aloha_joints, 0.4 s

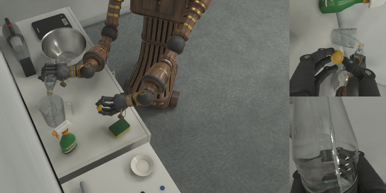R joints 31 0 73 96 68 -103, 709 -453 188, 39 -92 0, -4 -1 100, 0, tips 0 -28 142, 23 -17 121, 0 -17 121, -23 -17 121. L joints 59 -13 29 58 -67 95, 767 -118 136, 20 -89 -41, 4 -41 91, 21, tips 0 18 144, 23 -17 145, 0 -21 146, -23 -5 142. Torso joints 716. Camera 1575 248 1473, -57 -11 -82, -26 96 6
[1.026, -0.220, 0.502, 1.017, -1.178, 1.666, 0.17, 0.000, 0.018, 0.144, 0.023, -0.017, 0.145, 0.000, -0.021, 0.146, -0.023, -0.005, 0.142, 0.533, 0.001, 1.281, 1.667, 1.185, -1.792, 0.00, 0.000, -0.028, 0.142, 0.023, -0.017, 0.121, 0.000, -0.017, 0.121, -0.023, -0.017, 0.121, 0.716]

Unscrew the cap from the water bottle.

[1.022, -0.220, 0.511, 1.015, -1.181, 1.669, 0.05, 0.000, -0.003, 0.136, 0.023, 0.000, 0.140, 0.000, -0.001, 0.139, -0.023, -0.005, 0.142, 0.534, 0.001, 1.298, 1.682, 1.189, -1.836, 0.00, 0.000, -0.024, 0.141, 0.023, -0.023, 0.113, 0.000, -0.024, 0.113, -0.023, -0.024, 0.113, 0.716]
